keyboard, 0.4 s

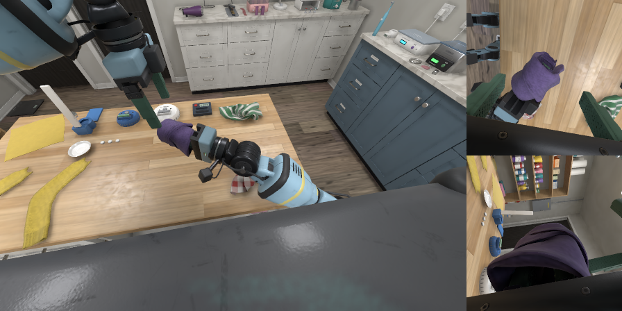R -165 320 294, -95 -13 29, 8 -98 -17, 19. L -165 238 301, 9 100 -5, -9 6 99, 100. Base. Head -10 55. Camera 1380, 0 82 57, 100 0 0

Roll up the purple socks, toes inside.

L> d1 f5 s3 i3 e14 j4
